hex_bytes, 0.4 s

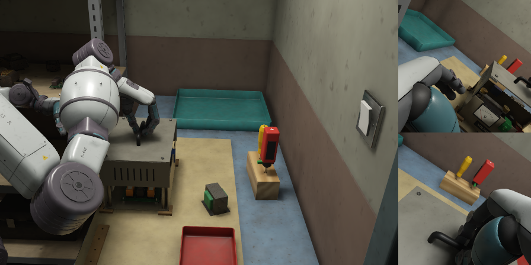R -162 534 1073, 1 100 1, 100 -1 -2, 5, tips 21 47 153, 34 72 155, 9 73 154. L -395 613 1231, 56 39 -73, -80 0 -60, 105, tips 21 5 153, 30 -121 155, 6 -121 154. Base. Camera 1549, 1 45 89, 100 -3 0

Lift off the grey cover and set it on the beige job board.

8D598E63F7ED8057FCFFF8008008008008008007FF7E87F78008008008008008001D1800800800800800800800800800800800800
